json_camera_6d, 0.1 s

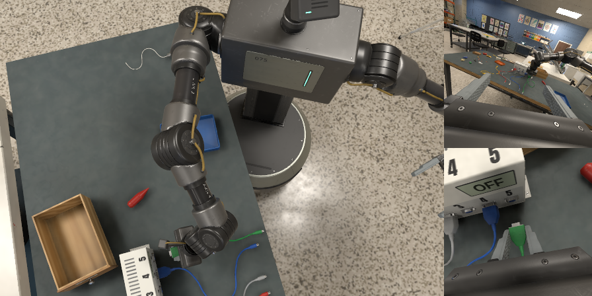R -140 320 1224, -43 36 83, -25 -93 28, 30. L 535 116 1016, -87 49 -7, -49 -86 16, 110. Base. Camera 1320, 0 -28 -96
{"right": {"position": [-0.140, 0.320, 1.224], "rotation": [-0.868, 0.091, -0.488, -0.252, -0.928, 0.276], "gripper": 0.030}, "left": {"position": [0.535, 0.116, 1.016], "rotation": [-0.012, -0.172, -0.985, -0.492, -0.857, 0.155], "gripper": 0.110}, "base": [0.000, 0.000, 0.000]}

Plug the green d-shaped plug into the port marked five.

{"right": {"position": [-0.148, 0.322, 1.224], "rotation": [-0.868, 0.092, -0.488, -0.253, -0.927, 0.275], "gripper": 0.000}, "left": {"position": [0.535, 0.116, 1.016], "rotation": [-0.012, -0.172, -0.985, -0.492, -0.857, 0.156], "gripper": 0.110}, "base": [0.000, 0.000, 0.000]}
